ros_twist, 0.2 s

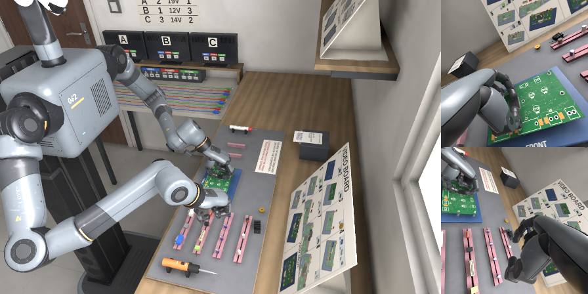R 540 -138 945, 0 0 -100, 72 70 0, 16, tips 17 24 108, 26 69 109, 6 44 75, -13 41 67. L 479 130 838, 1 -12 -99, -99 -17 1, 7, tips 17 -30 108, 25 -62 109, 6 -44 64, -13 -42 57. Base. Camera 752 -691 1653, -24 75 -61, 96 26 -6

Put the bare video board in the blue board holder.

right_twist: {linear: {x: 0.011, y: 0.016, z: -0.005}, angular: {x: 0.00, y: 0.00, z: -0.07}}
right_gripper: {position: 0.016}
right_thumb: {thumb_x: 0.000, thumb_y: 0.000, thumb_z: 0.000}
right_index: {index_x: 0.000, index_y: 0.000, index_z: 0.000}
right_middle: {middle_x: 0.000, middle_y: 0.000, middle_z: 0.000}
right_ring: {ring_x: 0.000, ring_y: 0.000, ring_z: 0.000}
left_twist: {linear: {x: 0.000, y: 0.000, z: 0.000}, angular: {x: 0.00, y: 0.00, z: 0.00}}
left_gripper: {position: 0.000}
left_thumb: {thumb_x: 0.000, thumb_y: 0.005, thumb_z: 0.000}
left_index: {index_x: 0.000, index_y: 0.000, index_z: 0.000}
left_middle: {middle_x: 0.000, middle_y: 0.000, middle_z: 0.000}
left_ring: {ring_x: 0.000, ring_y: 0.000, ring_z: 0.000}
cmd_vel: {linear: {x: 0.000, y: 0.000}, angular: {z: 0.00}}
